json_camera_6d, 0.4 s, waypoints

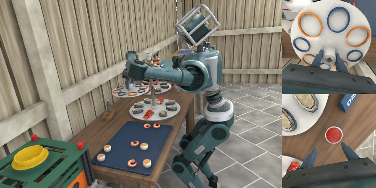R 315 -93 1822, 9 94 34, 92 -21 34, 78. L -75 -52 1386, -7 89 46, -56 34 -75, 38. Base. Camera 1446, -10 -93 -35
{"right": {"position": [0.315, -0.093, 1.822], "rotation": [-0.390, -0.278, 0.878, 0.916, -0.210, 0.341], "gripper": 0.078}, "left": {"position": [-0.075, -0.052, 1.386], "rotation": [0.823, 0.311, -0.476, -0.564, 0.341, -0.752], "gripper": 0.038}, "base": [0.000, 0.000, 0.000]}

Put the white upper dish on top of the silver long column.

{"right": {"position": [0.315, -0.093, 1.822], "rotation": [-0.390, -0.278, 0.878, 0.916, -0.210, 0.341], "gripper": 0.078}, "left": {"position": [0.038, -0.112, 1.452], "rotation": [0.498, 0.450, -0.741, -0.867, 0.253, -0.430], "gripper": 0.001}, "base": [0.000, 0.000, 0.000]}
